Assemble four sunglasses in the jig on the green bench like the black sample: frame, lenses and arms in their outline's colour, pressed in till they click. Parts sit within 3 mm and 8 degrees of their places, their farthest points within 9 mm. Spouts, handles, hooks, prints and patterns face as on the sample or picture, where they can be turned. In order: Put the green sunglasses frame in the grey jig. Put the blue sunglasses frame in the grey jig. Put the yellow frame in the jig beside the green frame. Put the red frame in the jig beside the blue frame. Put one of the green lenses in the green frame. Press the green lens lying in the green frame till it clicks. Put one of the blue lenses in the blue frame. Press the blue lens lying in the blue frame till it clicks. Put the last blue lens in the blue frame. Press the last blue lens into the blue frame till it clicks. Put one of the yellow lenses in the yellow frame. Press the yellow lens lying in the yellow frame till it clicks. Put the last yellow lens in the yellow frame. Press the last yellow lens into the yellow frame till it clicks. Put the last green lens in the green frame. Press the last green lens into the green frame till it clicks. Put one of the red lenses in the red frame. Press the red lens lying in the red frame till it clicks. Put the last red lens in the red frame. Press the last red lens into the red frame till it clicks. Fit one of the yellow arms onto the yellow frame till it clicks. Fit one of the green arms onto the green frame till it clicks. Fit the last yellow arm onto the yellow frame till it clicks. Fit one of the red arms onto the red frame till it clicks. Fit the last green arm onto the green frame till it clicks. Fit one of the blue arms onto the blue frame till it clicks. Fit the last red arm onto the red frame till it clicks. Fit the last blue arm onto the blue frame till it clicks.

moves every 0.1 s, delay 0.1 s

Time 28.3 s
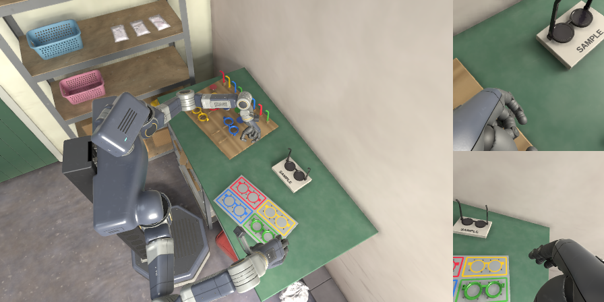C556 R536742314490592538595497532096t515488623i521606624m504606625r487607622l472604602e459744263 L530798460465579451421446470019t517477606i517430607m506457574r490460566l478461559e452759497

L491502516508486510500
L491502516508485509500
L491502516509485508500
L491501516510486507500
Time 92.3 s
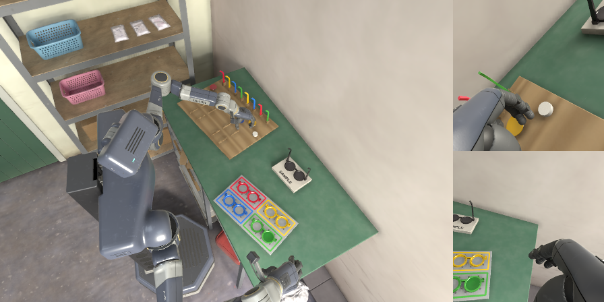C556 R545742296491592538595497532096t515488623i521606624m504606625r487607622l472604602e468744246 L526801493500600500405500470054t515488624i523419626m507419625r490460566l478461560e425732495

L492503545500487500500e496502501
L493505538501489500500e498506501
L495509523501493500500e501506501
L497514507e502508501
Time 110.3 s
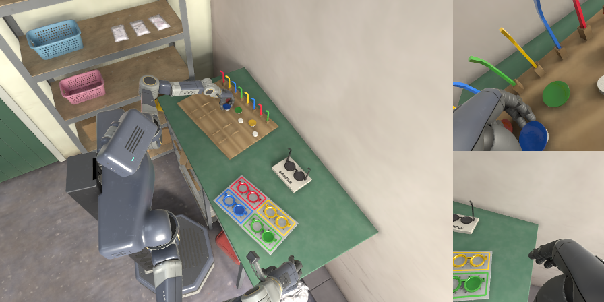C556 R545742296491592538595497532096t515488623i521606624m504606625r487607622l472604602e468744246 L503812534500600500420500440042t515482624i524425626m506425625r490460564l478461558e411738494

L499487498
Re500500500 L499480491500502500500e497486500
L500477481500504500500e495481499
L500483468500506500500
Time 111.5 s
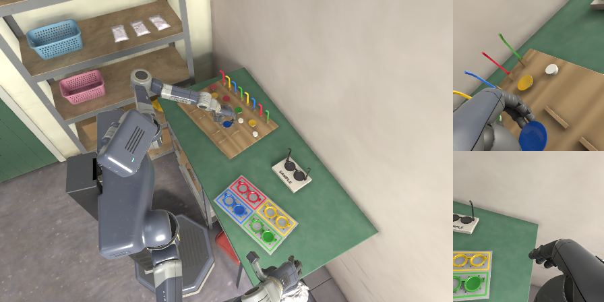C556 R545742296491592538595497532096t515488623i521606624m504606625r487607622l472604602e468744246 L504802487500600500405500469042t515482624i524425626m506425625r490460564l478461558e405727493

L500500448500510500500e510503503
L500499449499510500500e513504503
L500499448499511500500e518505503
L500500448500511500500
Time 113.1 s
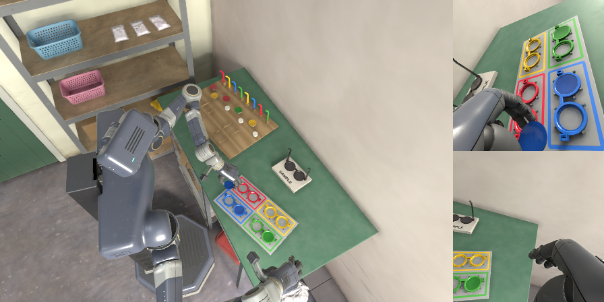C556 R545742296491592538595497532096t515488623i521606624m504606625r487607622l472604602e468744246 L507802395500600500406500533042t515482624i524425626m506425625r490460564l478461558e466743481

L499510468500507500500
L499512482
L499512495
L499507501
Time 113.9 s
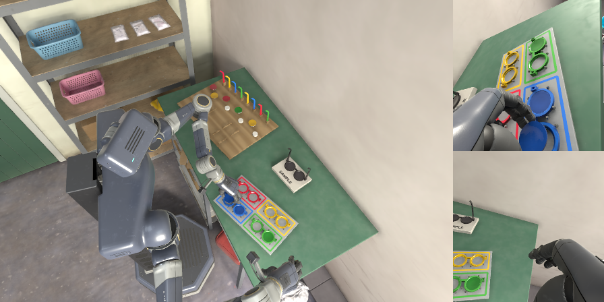C556 R545742296491592538595497532096t515488623i521606624m504606625r487607622l472604602e468744246 L507808386500600500408500539042t515482624i524425626m506425625r490460564l478461558e473748474

hold
hold
L499500502
hold
hold
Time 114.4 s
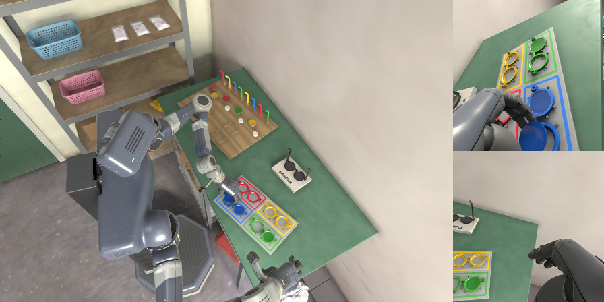C556 R545742296491592538595497532096t515488623i521606624m504606625r487607622l472604602e468744246 L507808386500600500408500539042t515482624i524425626m506425625r490460564l478461558e472748475

hold
L499503500
L498507500
L498508500
L499507501t500498500m500501500
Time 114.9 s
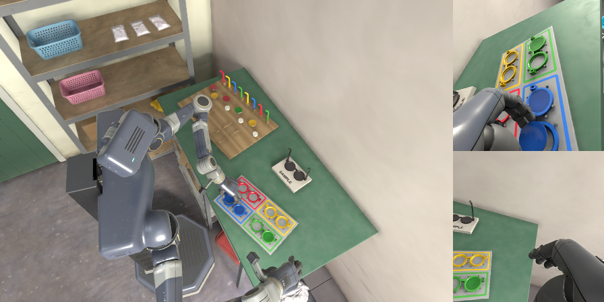C556 R545742296491592538595497532096t515488623i521606624m504606625r487607622l472604602e468744246 L507810386500600500408500539042t515482624i524425626m506425625r490460564l478461558e472750474

Lt500499500
Lt500501500i500499500m500499500
Lt500502500i500497500m500498500
Lt500503500i500496500m500496500
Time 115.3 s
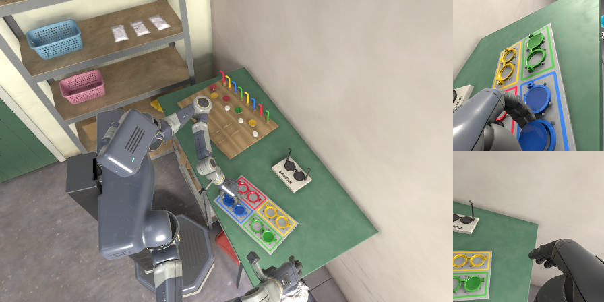C556 R545742296491592538595497532096t515488623i521606624m504606625r487607622l472604602e468744246 L507812386500600500408500539043t515483624i524424626m506425625r490460564l478461558e472750474

Lt500503500
Lt500502500i500498500r500500501l500500501
Lm500499500r500500502
Ll500500502
hold
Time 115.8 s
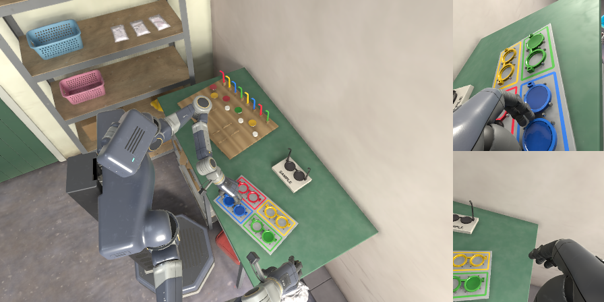C556 R545742296491592538595497532096t515488623i521606624m504606625r487607622l472604602e468744246 L507811386500600500408500539050t515486624i524421626m506421625r490460566l478461560e472750474

Ll501500501
hold
Lt500499500
L499498501t500497500i500501500m500501500l500500499
L499496501i500504500m500503500l500501500
Lt500489500i500512500m500512500l500501500
L498499500t500489500i500513500m500512500l500500501
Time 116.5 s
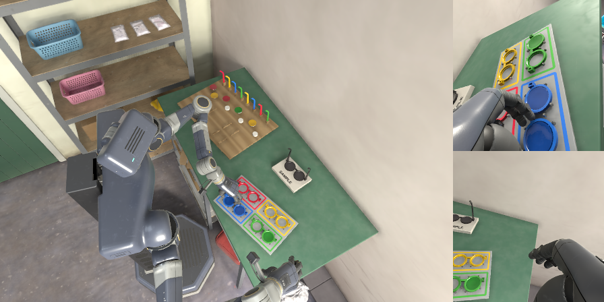C556 R545742296491592538595497532096t515488623i521606624m504606625r487607622l472604602e468744246 L507811386500600500408500539045t515483624i524423626m506423625r490460566l479461560e472750474

Lt500489500i500512500m500512500l500499500
Lt500497500m500505500
Lt500497500m500503500
Lt500499500i500502500
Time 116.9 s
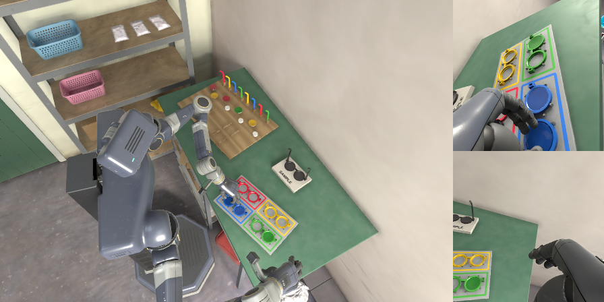C556 R545742296491592538595497532096t515488623i521606624m504606625r487607622l472604602e468744246 L507811386500600500408500539021t515473624i524437626m506436625r490460566l479461560e472750474

Li500501499m500502499r500500499l500500499
Lt500499500m500501500r500500501l500501500
Lt500498500i500499500
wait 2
Lt500499500l500499500
hold
L500503499
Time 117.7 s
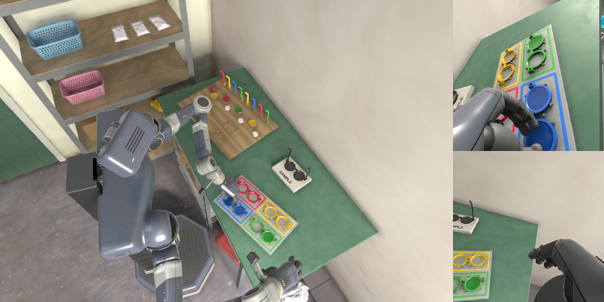C556 R545742296491592538595497532096t515488623i521606624m504606625r487607622l472604602e468744246 L507811386500600500408500539017t515469624i524437625m506437625r490460567l478461560e472750474

L500507498e503502497
L500510499
L499512501
L499516501
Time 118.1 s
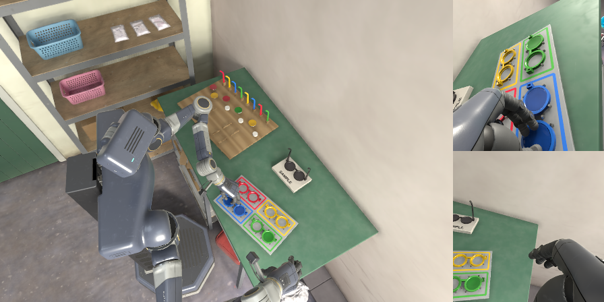C556 R544742296491592538595496532096t515488623i521606624m504606625r487607622l472604602e468744246 L508812385501600499408501539017t515471625i523438625m506438625r490460567l478461560e473750474

L499519501
L499519502t501498500m500498501
Lt502497500i501498501
hold
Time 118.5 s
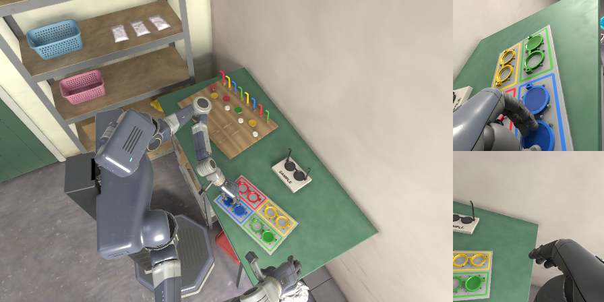C556 R544742296491592538595496532096t515488623i521606624m504606625r487607622l472604602e468744246 L507812385501600499408501539017t514471624i523439625m506438625r490460567l478461560e473751473

Lt503497500m501497501
Lt503496500i501497501
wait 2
L499514502i501497501m500497501
L499509502t504495500i501496501
L500503501t503497500i500498501m500498501
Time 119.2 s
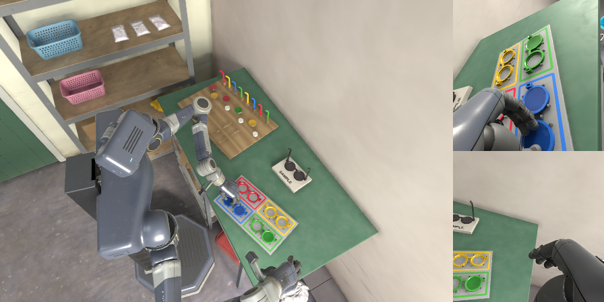C556 R544742296491592538595496532096t515488623i521606624m504606625r487607622l472604602e468744246 L507812385500600500408500539017t514470624i524438625m507437625r490460567l478461560e473751474

L500498501t502497500i500499501m500500501r500500499l501500499e501496500
L500491501t501503500i500495500m500496500
L498485502t499513501i500488500m500489500l501500500
L496481513500497499500t499519500i500484499m500484499l500500501
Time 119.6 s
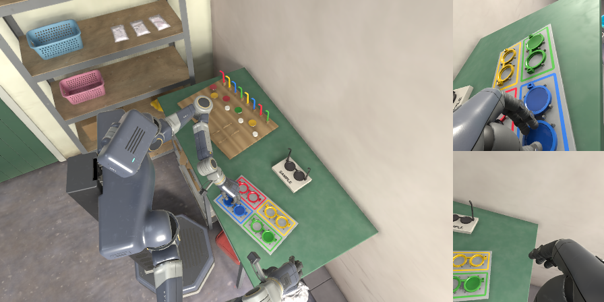C556 R545742296490592538595497532096t515488623i521606624m504606625r487607622l472604602e468744246 L508810385500600500408500539020t516470624i524434626m507434626r490460566l479461559e473748474

L495480527500494500500t499516500i500487500m500487500
L494486539500491500500e470484527
L493493548500489500500
L493497553500488500500
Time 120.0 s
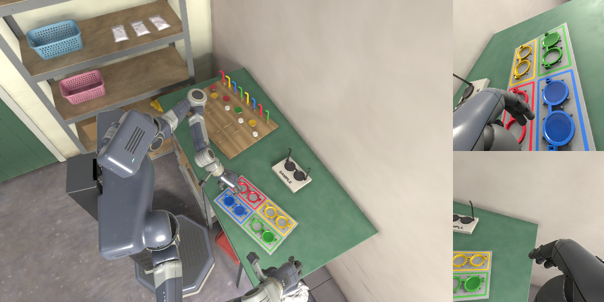C556 R545742296491592538595497532096t515488623i521606624m504606625r487607622l472604602e468744246 L506803398500600500404500529053t515487625i524419626m507419625r490460566l479461560e460743485

L492499554500488500500e446491525
L492500555500488500500e444486520
L493500555500487500500e444486515
L493500555501487500500
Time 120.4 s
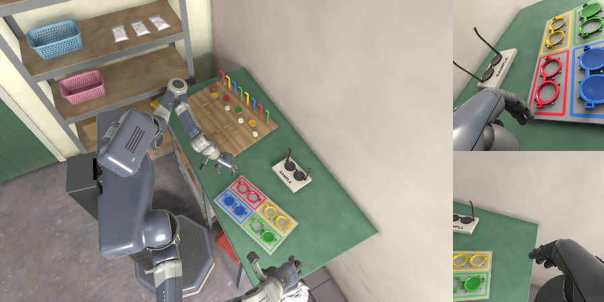C556 R545742296491592538595497532096t515488623i521606624m504606625r487607622l472604602e468744246 L503802422500600500400500510054t515488625i524419626m507419625r490460566l479461560e434738494

L492500554500487500500
L493499555500487500500e452486500
L493499555500488500500e458485496
L493499554500488500500e464486494
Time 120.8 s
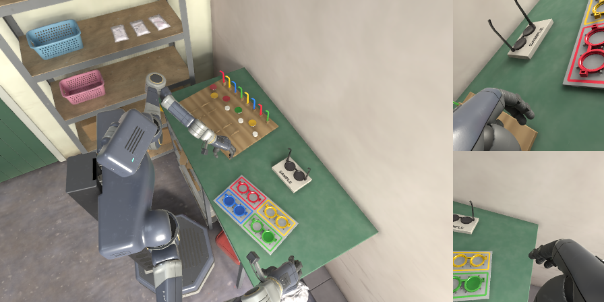C556 R545742296491592538595497532096t515488623i521606624m504606625r487607622l472604602e468744246 L500802447500600500400500490054t515488625i524419626m507419625r490460566l479461560e412732494

L492500554501487500500e470489493
L492500554501487500500e474490493
L493499555500488500500e478490493
L493499555500488500500e482492494
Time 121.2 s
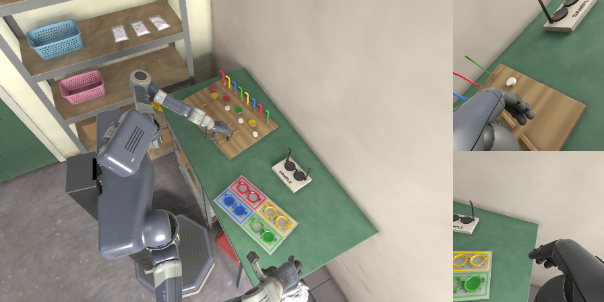C556 R545742296491592538595497532096t515488623i521606624m504606625r487607622l472604602e468744246 L496802471500600500404500471054t515488625i524419626m507419625r490460566l479461560e400727491

L493499554500487500500e489494495
L492500554500487500500e492494496
L492500554501487500500e496497498
L493499554501487500500e499500500
